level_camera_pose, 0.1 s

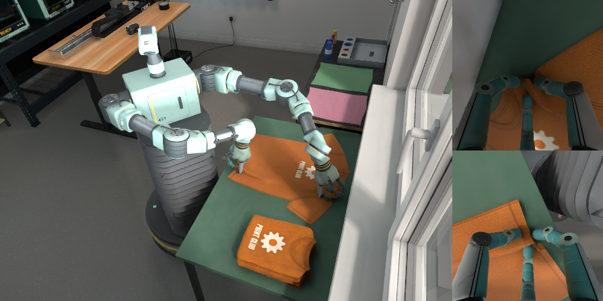R -43 1079 1041, -19 98 8, -12 -10 99, 23, tips 0 -21 144, 16 9 143, -16 11 143. L 334 1076 858, 31 94 -14, -77 17 -62, 29, tips 0 22 144, 20 -12 145, -19 -12 145. Base. Camera 1094, -6 68 73, 100 9 0
R489770510481598508488490599023t500500500i500500500m500500500 L583769465531594486423517438029t500500500i500500500m500500500 B500500500

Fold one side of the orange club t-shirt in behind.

R489770510481598508488490599020t500501501i499499500m502498500 L583770465531594487423517438020t500499500i495503498m505504499
